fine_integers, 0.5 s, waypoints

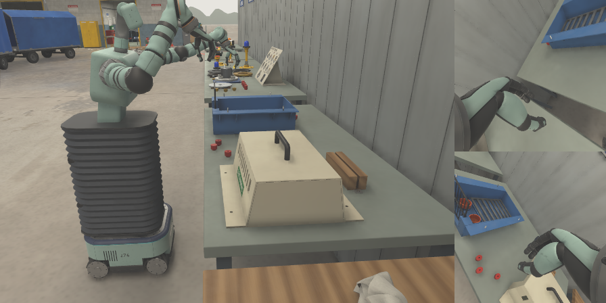R 466 -349 382, 0 -1 -100, 96 29 0, 17, tips 13 24 105, 17 54 105, 3 54 106. L 630 504 256, -9 4 -100, -92 38 10, 42, tips 13 -12 104, 18 -66 105, 3 -66 105. Base. Camera 471 -1621 507, 5 93 -37, 100 -6 -2
46602,-34904,38213,18682,25179,-49,1741,1321,2440,10457,1739,5441,10540,333,5441,10555,63039,50442,25588,17127,-25644,-1276,4207,1257,-1171,10435,1795,-6632,10539,337,-6644,10527,0,0,0

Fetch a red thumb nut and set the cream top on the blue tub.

46506,-34834,38294,18682,25182,-42,1755,1329,2418,10460,1737,5447,10538,336,5447,10553,62889,50452,25643,17122,-25639,-1268,4195,1268,-1145,10474,1792,-6601,10538,334,-6637,10531,701,171,-281
